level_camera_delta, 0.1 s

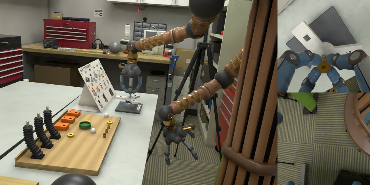R 289 691 1278, 42 85 30, -66 52 -54, 195, tips 0 -110 179, 109 0 179, 0 109 179, -109 0 179. L -24 449 1565, 0 100 0, -2 0 100, 22, tips 0 20 178, 19 0 177, 0 -21 178, -22 0 178. Base. Camera 1311, 2 28 96, 100 -7 0

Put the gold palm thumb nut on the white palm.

R500500500500500500500i500500500m500500500r500500500 L500505500500500500485t500484491i477501486m499523486r521501488 B500500500
